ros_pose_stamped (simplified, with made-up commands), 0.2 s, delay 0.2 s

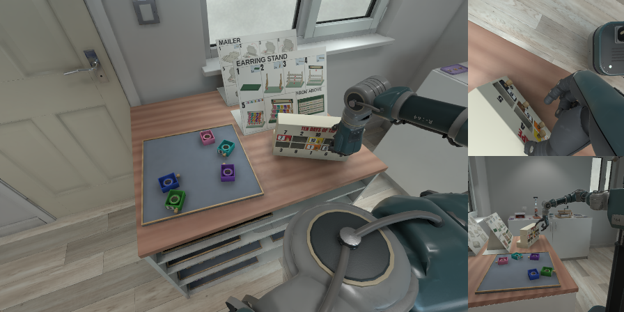R 157 -653 957, 48 -52 -71, -61 38 -69, 41, tips 17 6 124, 15 80 126, 6 44 74, -10 40 66, -21 39 59. Base. Head -50 48. Camera 98 -64 1423, 43 -51 -74, -77 -64 0
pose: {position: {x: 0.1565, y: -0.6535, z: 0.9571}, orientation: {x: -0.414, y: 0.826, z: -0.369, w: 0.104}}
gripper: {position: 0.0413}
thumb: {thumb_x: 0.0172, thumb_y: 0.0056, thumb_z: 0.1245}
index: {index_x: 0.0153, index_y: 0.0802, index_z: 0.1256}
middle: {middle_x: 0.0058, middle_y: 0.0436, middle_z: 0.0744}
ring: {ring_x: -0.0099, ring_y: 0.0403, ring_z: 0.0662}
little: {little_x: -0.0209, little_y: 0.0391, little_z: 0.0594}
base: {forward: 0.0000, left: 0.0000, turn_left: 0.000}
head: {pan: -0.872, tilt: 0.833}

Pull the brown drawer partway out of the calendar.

pose: {position: {x: 0.1543, y: -0.6559, z: 0.9406}, orientation: {x: -0.546, y: 0.775, z: -0.314, w: 0.056}}
gripper: {position: 0.0263}
thumb: {thumb_x: 0.0152, thumb_y: 0.0162, thumb_z: 0.1245}
index: {index_x: 0.0143, index_y: 0.0668, index_z: 0.1256}
middle: {middle_x: 0.0057, middle_y: 0.0440, middle_z: 0.0740}
ring: {ring_x: -0.0099, ring_y: 0.0404, ring_z: 0.0667}
little: {little_x: -0.0208, little_y: 0.0395, little_z: 0.0589}
base: {forward: -0.0003, left: 0.0002, turn_left: -0.002}
